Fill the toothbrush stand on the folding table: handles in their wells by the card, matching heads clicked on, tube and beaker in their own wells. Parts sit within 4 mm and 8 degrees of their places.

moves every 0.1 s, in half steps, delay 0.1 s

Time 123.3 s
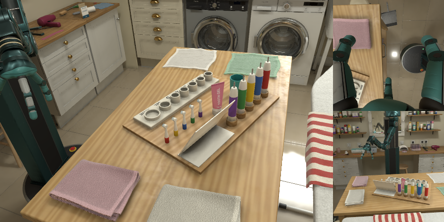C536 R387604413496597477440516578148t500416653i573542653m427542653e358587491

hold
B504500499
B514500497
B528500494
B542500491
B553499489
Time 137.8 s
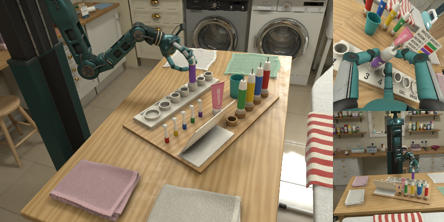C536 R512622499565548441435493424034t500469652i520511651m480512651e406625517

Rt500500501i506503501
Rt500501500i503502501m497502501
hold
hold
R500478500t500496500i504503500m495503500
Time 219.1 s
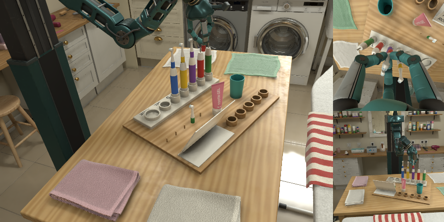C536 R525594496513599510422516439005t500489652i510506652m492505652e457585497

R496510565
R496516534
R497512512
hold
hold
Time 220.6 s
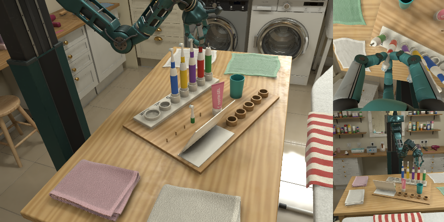C536 R524605509518598511425521438004t500489651i510506651m492504651e450594503

hold
hold
R502512499
R502496499499502504500
R504494501
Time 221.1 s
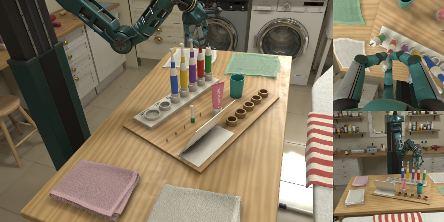C536 R524604509517598510424520438004t500489651i510506651m492504651e451593503

R502494500
Rt500513493i482490488m518489487
Ri483490489m518490488
hold
Rt500513493
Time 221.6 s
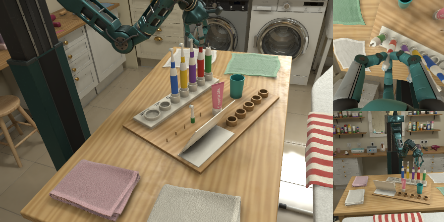C536 R524604509517598510424520438005t500489651i510506652m492505652e451593503

hold
R500502500500502500500
R498504500
R498506501500502500500
hold
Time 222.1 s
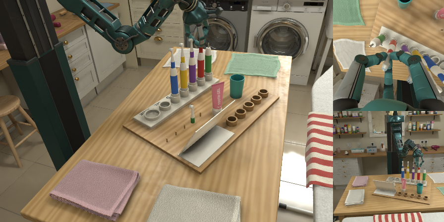C536 R524604509517598510423520439005t500489651i510506652m492505652e451593503

hold
Ri482490488
Ri481489487m519489486
Rt500507496i490494494m510494494
Rt500501500i500500501m501500500
Rt500499500i501500500m499500500
Rt500499500i501501500m499501500
Rt500498499i502501499m499501499
Rt500498500m498501500
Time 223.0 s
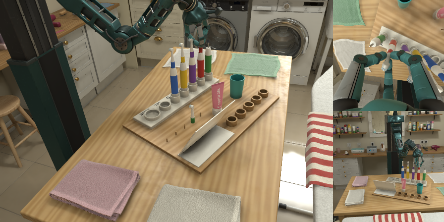C536 R524604509517598510423520439009t500486652i512507652m490506652e451594503

Rt500498500i502501500m498501500
hold
Rt500501500i500500501
Rt500501500i499500500
Rm498501500
Rt500499500i501500500m497502500
Rt500498500
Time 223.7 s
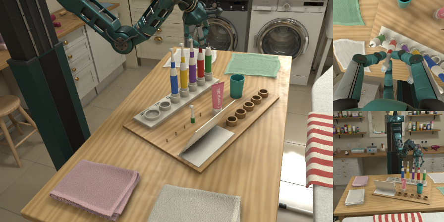C536 R524605509517598510423519439014t500485652i514508652m487508652e451594503

R500488500t500493501i505503501m494503501
R500468500t500491501i508504501m492504501
R500452498i507504500
R499450496t500496500
R495454478
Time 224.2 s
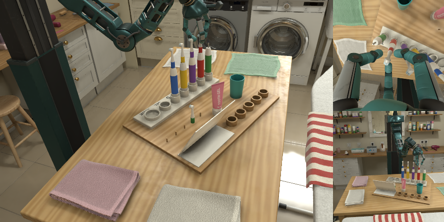C536 R524596508517598510423520439032t500476652i521512652m479512653e454590502

R489454454
R485464426502500499500
R487486404505502495500
R487514394509502490500
R489538396511502488500
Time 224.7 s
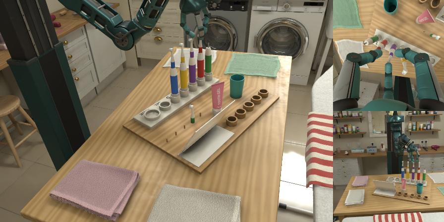C536 R521591489521597513423524441033t500475652i522512652m479512653e453587490

R488558406512502486500
R486568414512500486500
R483574418512502486500
R482578421512502484500
R479582427510502486500
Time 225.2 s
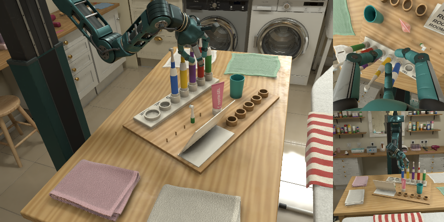C536 R517610465534591525427542446033t500475652i522512652m479512653e440593479

R476582430509502488500
R474582432507502489500
R471580435
R474568448500500498500
R478550464
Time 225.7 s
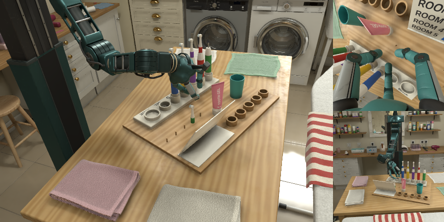C536 R511629450539587528429549449033t500475652i522512652m479512653e432595473

R487530478500500500500
hold
hold
hold
hold
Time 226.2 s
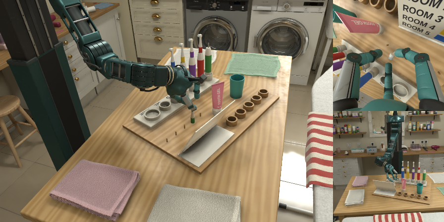C536 R509633447539587528429549449033t500475652i522512652m479512653e431594472

R500528500
R500554500
R500564500
R502554500
R500534500
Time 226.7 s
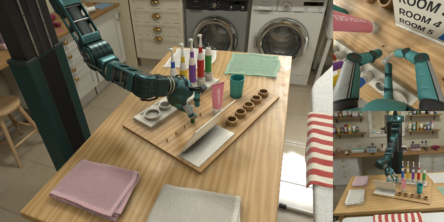C536 R509644447539587529429549449033t500475652i522512652m479512653e432594471

hold
hold
hold
Rt500503500i498499500m503498499
Rt500505500i496498500m505497499
Rm505497500
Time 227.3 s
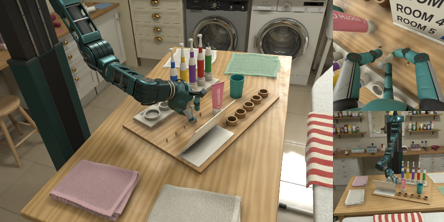C536 R509645447539587528429549449030t500477652i521512652m480512653e432593471

Rt500505500i496498500m504498500
Rt500505500i496498500m504498500
Rt500505500i496498500m505497500
Rt500505500i496498500
Rt500505500i496498500m504497500
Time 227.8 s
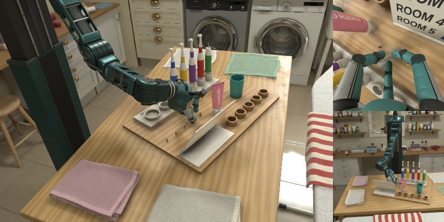C536 R509645447539587528429549449016t500485652i515509652m486508653e432594471

Rt500505500i496498500m505497500
Rt500505500i496497500m505497500
Rt500503499i496498498m504497498
Rt500509494i487493492m513493491
Rt500515490i479488485m521488484
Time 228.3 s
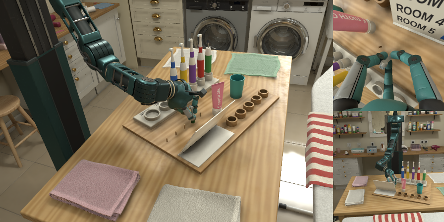C536 R509645447539587528429548448008t500490653i512507653m489506653e432594471

Rm521488485
R502498500500500502500t500512493i482490488m519489487
R502488500494500507500t500511494i482490489
R504478501490498514500
R504470501485496519500t500512493i481489487m520489486
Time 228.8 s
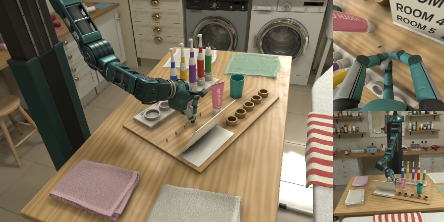C536 R509644447536590526428544447005t500491651i511506652m490506652e433593472

R505466503484496521500t500511494i482490489m519490488
R512456517490498514500
R520446534i482490488
R530436553
R541428568
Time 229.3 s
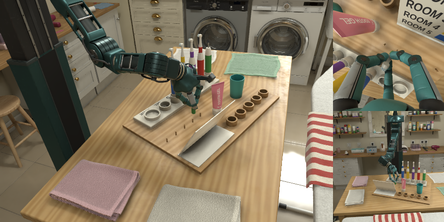C536 R512633452525595519424531442005t500492651i511506652m490506652e437593476

R545422577500500500500
R545422577
R543424577
R542426579500502500500
R539428582i481491488m519490487
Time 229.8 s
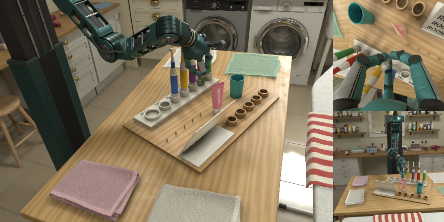C536 R524613471525595519424531443005t500492651i511506652m490506652e446590484

R536428585
R533434591i481491488m519490487
R530440594502502500500i481491488m519490487
R524452601i481491488m519490487
R517464605500502498500i481491488m519490487
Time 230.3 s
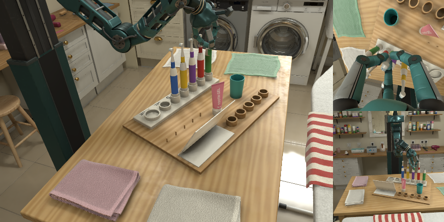C536 R533595497525595518423531444005t500492651i511506652m490506652e456586494

R509484605i481491488m519491487
R501504597t500510495i481491488m520491487
R497518569i481491488m520491487
R497522536i481491488m520491487
R499516512i481491488m520491487
